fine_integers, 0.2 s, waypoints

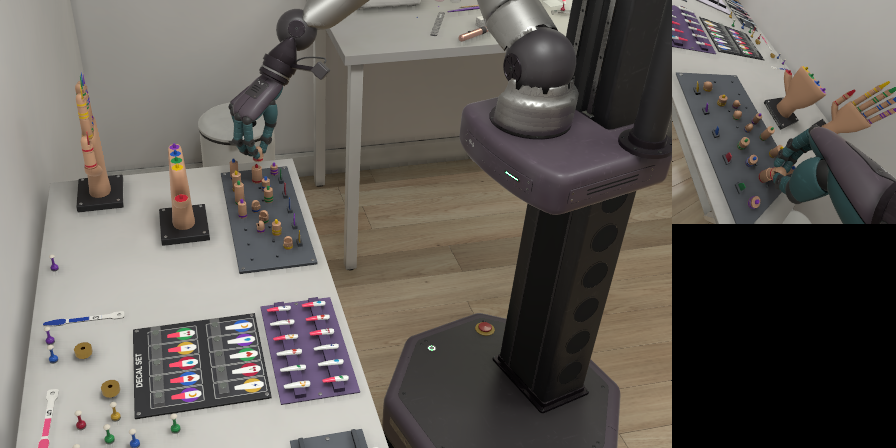R 449 -310 838, 0 0 -100, 96 27 0, 6, tips 15 36 124, 23 57 125, 6 58 125, -11 43 56, -22 41 51. Base. Camera 923 954 1629, -37 -72 -58, -89 45 1
44926,-30961,83763,18997,24988,35,585,1514,3643,12383,2332,5667,12504,623,5788,12525,-1055,4280,5606,-2203,4137,5136,0,0,0

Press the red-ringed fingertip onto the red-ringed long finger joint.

44969,-30909,83651,18971,24979,-7,0,1624,4582,12076,2241,5217,12351,551,5328,12322,-1076,4307,5572,-2129,4151,5198,0,-1,0
